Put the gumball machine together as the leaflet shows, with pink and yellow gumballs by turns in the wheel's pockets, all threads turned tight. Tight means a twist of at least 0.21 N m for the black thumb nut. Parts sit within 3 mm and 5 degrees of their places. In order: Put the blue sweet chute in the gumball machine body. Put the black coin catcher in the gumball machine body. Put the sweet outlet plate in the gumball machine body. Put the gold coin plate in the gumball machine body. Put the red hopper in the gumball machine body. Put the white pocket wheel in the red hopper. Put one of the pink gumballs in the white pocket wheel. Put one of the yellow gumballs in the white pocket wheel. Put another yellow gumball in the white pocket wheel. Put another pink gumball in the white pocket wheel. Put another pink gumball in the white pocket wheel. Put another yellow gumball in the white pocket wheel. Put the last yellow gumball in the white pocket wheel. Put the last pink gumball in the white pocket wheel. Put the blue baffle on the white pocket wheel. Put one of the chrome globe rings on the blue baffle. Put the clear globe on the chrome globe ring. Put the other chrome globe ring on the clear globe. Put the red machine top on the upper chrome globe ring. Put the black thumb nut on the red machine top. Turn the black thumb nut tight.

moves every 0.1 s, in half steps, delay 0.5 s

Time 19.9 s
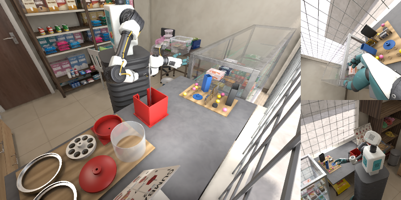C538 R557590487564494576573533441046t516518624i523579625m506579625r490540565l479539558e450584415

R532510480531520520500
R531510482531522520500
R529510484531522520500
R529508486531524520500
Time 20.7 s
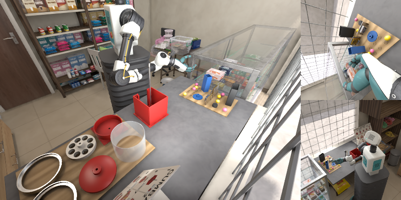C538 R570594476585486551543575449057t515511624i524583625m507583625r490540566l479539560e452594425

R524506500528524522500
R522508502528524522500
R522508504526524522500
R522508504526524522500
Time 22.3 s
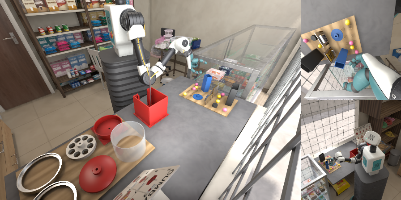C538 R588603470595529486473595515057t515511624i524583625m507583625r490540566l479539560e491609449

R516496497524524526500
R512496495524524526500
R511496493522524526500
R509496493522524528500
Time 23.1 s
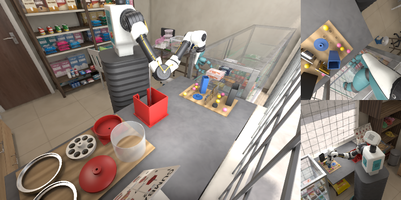C538 R595605468571565472457571555057t515511624i524583625m507583625r490540566l479539560e514597442

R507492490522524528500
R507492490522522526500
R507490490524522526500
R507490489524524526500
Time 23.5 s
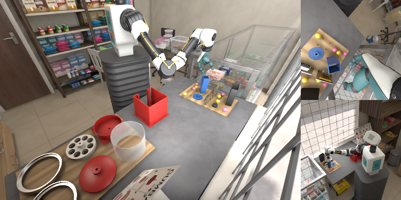C538 R596605466552581472455553572057t515511624i524583625m507583625r490540566l479539560e521588436

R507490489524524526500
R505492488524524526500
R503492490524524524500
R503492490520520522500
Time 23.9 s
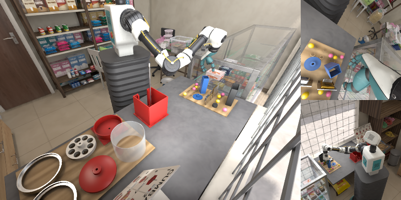C538 R597604464529594480461531587057t515511624i524583625m507583625r490540566l479539560e527580431

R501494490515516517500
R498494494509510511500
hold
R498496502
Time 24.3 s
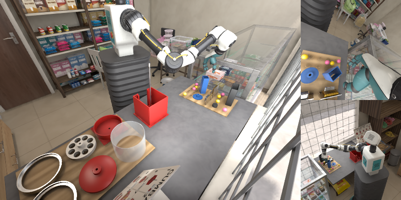C538 R598604462511599491471512595057t515511624i524583625m507583625r490540566l479539560e529576429

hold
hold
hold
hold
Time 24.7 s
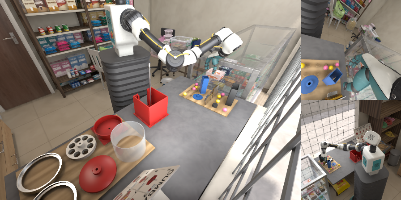C538 R598603461500600500480500598057t515511624i524583625m507583625r490540566l479539560e530573428

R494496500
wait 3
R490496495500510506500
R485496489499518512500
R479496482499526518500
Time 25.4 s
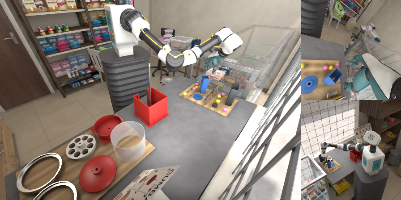C538 R598603461500600500480500598057t515511624i524583625m507583625r490540566l479539560e530572428

R477496482498530520500
R477498482499528518500
R483498487499522514500
R489496493499514508500
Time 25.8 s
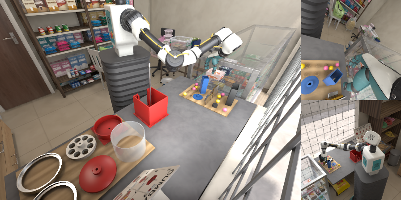C538 R597603460498600500483500599057t515511624i524583625m507583625r490540566l479539560e528571425

R494496500500506504500
hold
hold
hold
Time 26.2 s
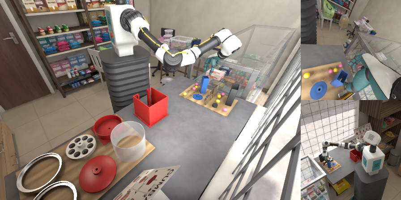C538 R593603457486599500500500600057t515511624i524583625m507583625r490540566l479539560e526569420

R500516502
R500536502
R500546502
R498540502
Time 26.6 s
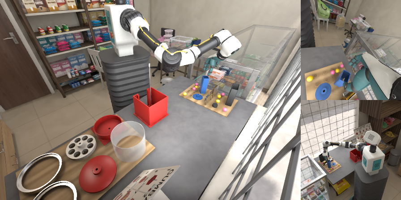C538 R591603456482598501506500600057t515511624i524583625m507583625r490540566l479539560e524567418

R498534502
R498530502
R498518502
hold
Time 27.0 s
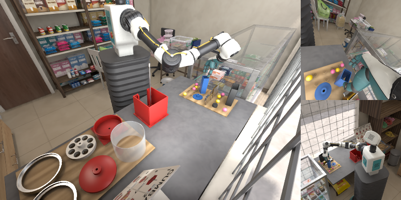C538 R592608456482598501506500600057t515511624i524583625m507583625r490540566l479539560e524569419

hold
Rt500506500i500495500m500495500
hold
Ri500495500m500495500
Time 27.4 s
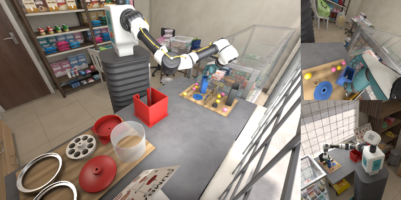C538 R592615456482598501506500600057t515511624i524583625m507583625r490540566l479539560e524573421

Rt500504500i500495500m500496500
Rt500504500i500495500m500496500
Ri500495500m500496500
Rt500499500i500495500m500496500
Ri500500499m500499500
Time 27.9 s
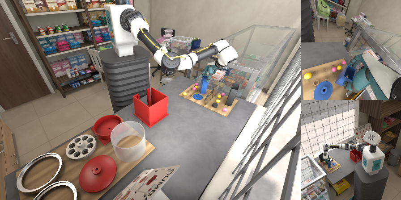C538 R592615456482598501506500600050t515515624i524580625m507580625r490540566l479539560e523573422

Rt500507499i500497499m500499499
Rt501515498i499495499m499497499r500500497l500500497
Rt501519496i499492499m499493498l501500497
Rt501517497i499491499r500500497
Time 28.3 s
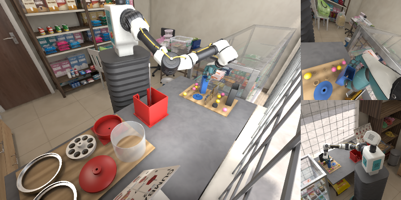C538 R592615456482598501506500600042t515518624i524575626m507575625r490540566l479539560e523573422

Ri499490498m500491498r500500497l501501498
Rl500500498
Rm500492498r500500497l500500498
Rt501517496r500500497l500500498
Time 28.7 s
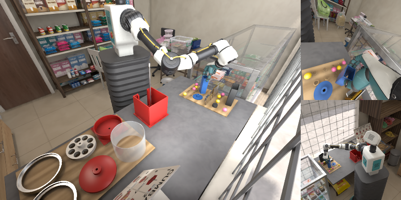C538 R592615456482598501506500600040t515519624i524574625m507574625r490540565l479539559e523573422

R498486502500502500500
R498466502500504500500r500501498l500501498
R500450502498512500500
R504448504498522502500
R510452507498534502500t502517497r500501499l500501498
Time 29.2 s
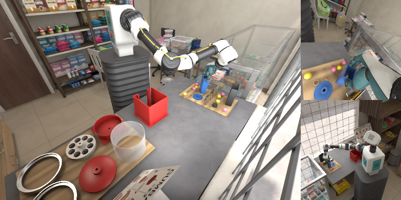C538 R592615456482598501506500600039t515519624i523573625m506573625r490540560l479540555e523573422

R517454509500538502500
R525452510500540500500
R531454510500540500500i499491499r499501499
R535454511498542498500
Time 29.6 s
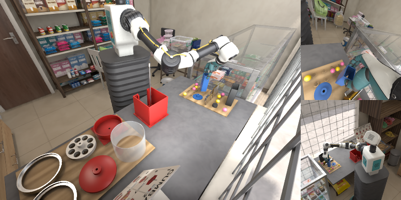C538 R592609456482598501512501599039t515519624i523573625m506573625r490541558l478541552e523571419

R535454513500542498500
R535454511500540498500
R533456509500540498500
R529456508498540498500
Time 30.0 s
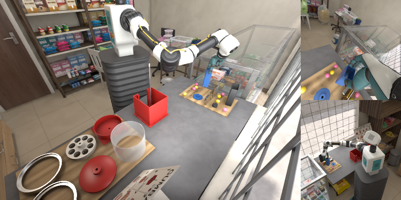C538 R596601457482598505536502593039t515519624i523573625m506573625r490541557l478542551e522565415

R525456508498540498500
R521456508498540500500
R518458505500540500500
R518458505500542500500
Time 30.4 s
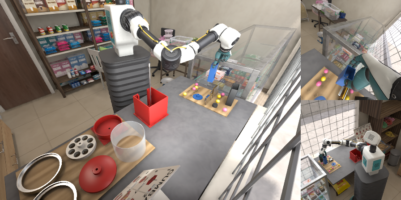C538 R604592459485598510561501579039t515519624i523573626m506573625r490542556l478542551e523563414

R516460505500542498500
R514460505500540498500
R512460503500540498500
R512464503500536498500
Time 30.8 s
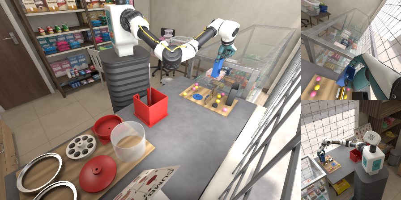C538 R610584461489599513582502557039t515519624i523573626m506573625r490542556l478542551e525563416

R510468501500532498500
R506476502500522498500
hold
hold
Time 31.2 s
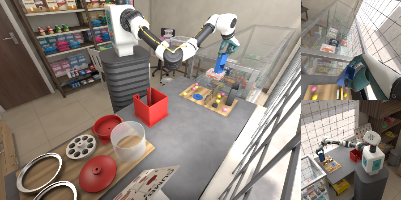C538 R613577461493599516594501535039t515519624i523573626m506573625r490542556l478542551e526564418

hold
hold
B500503495
B501507487
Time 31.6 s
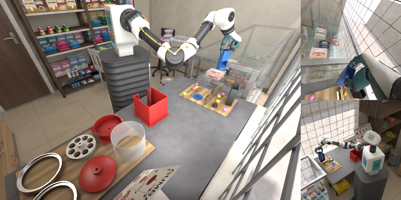C538 R615572461498598517599500516039t515519624i523573626m506573625r490542556l478542551e529567422

R496494504 B502513478
B502518469
B503523460
B504527452
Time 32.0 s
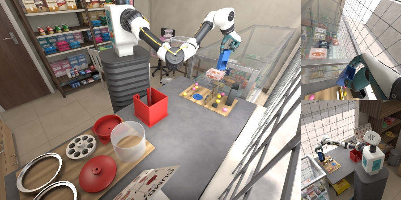C538 R615572461498599517599500516039t515519624i523573626m506573625r490542556l478542551e529568423

B504531444
B505535437
B506539430
B507541426
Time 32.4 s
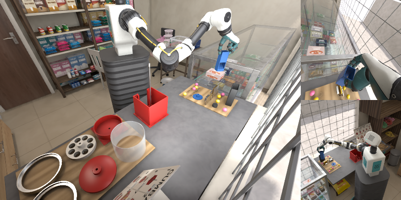C538 R609572455499599517600500509039t515519624i523573626m506573625r490542556l478542551e522568423

B507544422
B508546419
B508547417
B508547416
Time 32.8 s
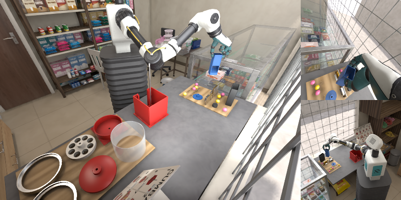C538 R593572442502598517600500492039t515519624i523573626m506573625r490542556l478542551e503568426

B508547417
B508546417
B508545419
B507543423
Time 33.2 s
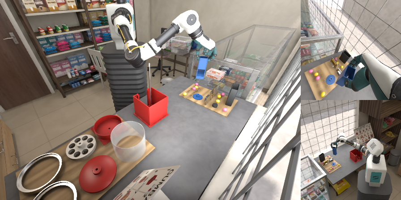C538 R568572431506598516595500469039t515519624i523573626m506573625r490542556l478542551e478567435

B507541428
B506538432
B505534439
B504530446
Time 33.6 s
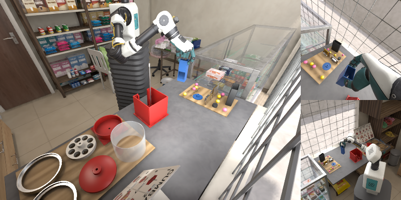C538 R540572425510599514585500447039t515519624i523573626m506573625r490542556l478542551e453567451

Rt500517496r500501499 B504526454
B503521462
B502516471
B501511480
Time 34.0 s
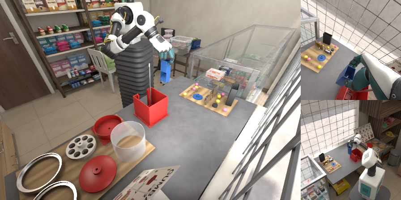C538 R516572426512599512572499430039t515519624i523573626m506573625r490542556l478542551e435567469

B501506490
hold
hold
Rt502517497
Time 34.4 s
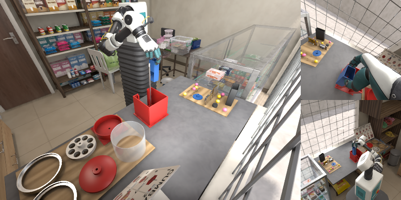C538 R501572428514599510562500422039t514519624i523573626m506574625r490543556l478542550e426567483

hold
hold
R500496498502512498500
R497500490502524498500
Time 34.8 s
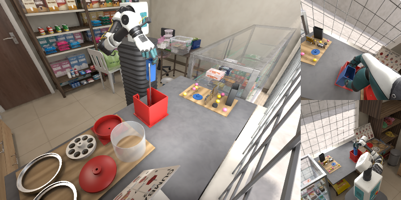C538 R498572429514599510560500420039t514519624i523573626m506574625r490543556l478542550e424567487

R495502484502534498500
R493502481502540498500
R493502481500542498500
R491504483500542500500
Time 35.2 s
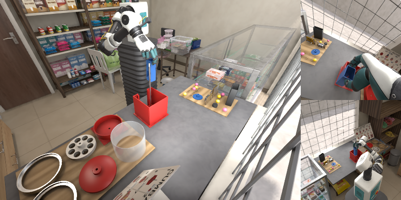C538 R499572429514599510560500420039t514519624i523573626m506573625r490543556l478542550e424567487

R491504485500542500500
R489504485500542500500
R489502487498542500500
R489504487500542502500
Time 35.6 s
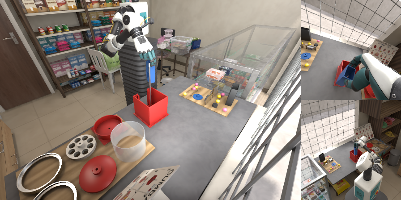C538 R498573425518598508539501408039t514519624i523573626m506573625r490543556l478542550e428571488

R489504487500542502500
R489504487500540502500
R489502485498540500500t503517497
R491502485500542500500
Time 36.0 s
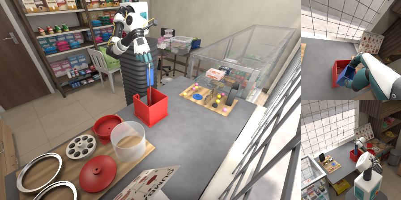C538 R496575421520598503511501401039t514519624i523573626m506573625r490543556l478542550e436575489

R491502485500542500500
R493504485500542502500
R491504485500542502500
R493502487500542502500
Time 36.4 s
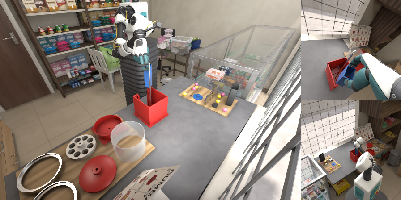C538 R493576418520598497483501401039t514519624i523573626m506573625r490543556l478542550e446579491

R493502487498542500500
R493502487498540500500
R493502489500536500500
R495500492500528502500
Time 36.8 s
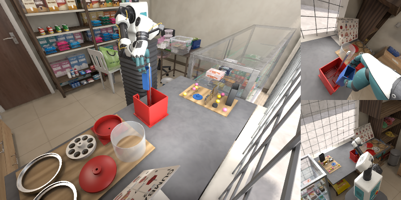C538 R492577414518598492456501410039t515519624i523573626m506573625r490543556l478542550e456579492

R498498496500516502500
hold
R498494504498502500500
hold
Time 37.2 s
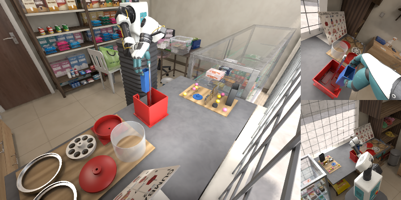C538 R490579410515598487433501426039t516519624i523573626m506573625r490543556l478542550e464577493

hold
hold
hold
R500522500502498500500t500517497
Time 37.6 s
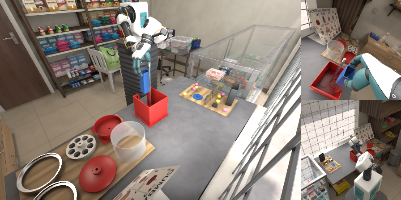C538 R490579409513598486425500433039t516519624i523573626m506573625r490543556l478542550e469575492

R500548500504498502500
R498572500
R500578500
R504582498
R510580497
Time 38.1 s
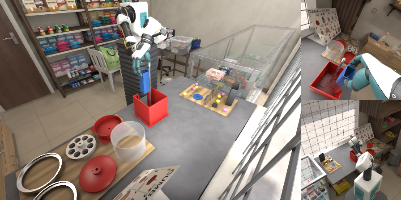C538 R489579409513598485425500434039t516519624i523573626m506573625r490543556l478542550e468575493

R510568497
R506552498
R500526500
R500508502
